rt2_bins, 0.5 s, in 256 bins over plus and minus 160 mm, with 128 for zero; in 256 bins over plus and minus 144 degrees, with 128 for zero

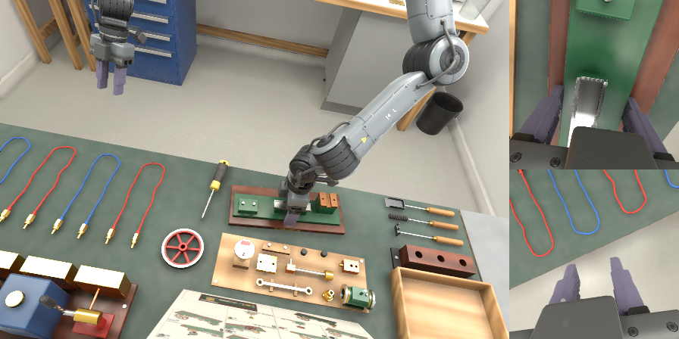R 357 -280 201, 42 0 -91, 0 -100 0, 40. L 378 281 26, 0 0 -100, -93 -36 0, 72. Base. Camera 858 271 768, -60 -14 -79, -38 91 13

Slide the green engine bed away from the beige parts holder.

0 128 128 128 128 128 128 147 128 127 136 128 128 121 86 128 128 128
